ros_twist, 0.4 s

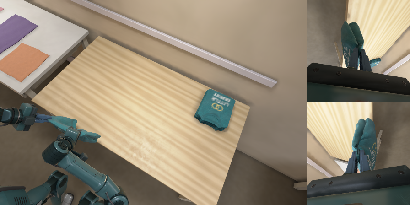R 451 -86 1061, 45 30 -84, -88 -1 -48, 8. L 446 90 1060, 46 -31 -83, 88 1 48, 6. Base. Camera 400 -482 1844, 42 20 -89, 48 -88 3

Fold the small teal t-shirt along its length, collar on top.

right_twist: {linear: {x: -0.024, y: 0.001, z: -0.013}, angular: {x: 0.00, y: 0.04, z: 0.00}}
right_gripper: {position: 0.007}
left_twist: {linear: {x: -0.023, y: 0.000, z: -0.014}, angular: {x: 0.00, y: 0.05, z: 0.00}}
left_gripper: {position: 0.006}
cmd_vel: {linear: {x: 0.000, y: 0.000}, angular: {z: 0.000}}
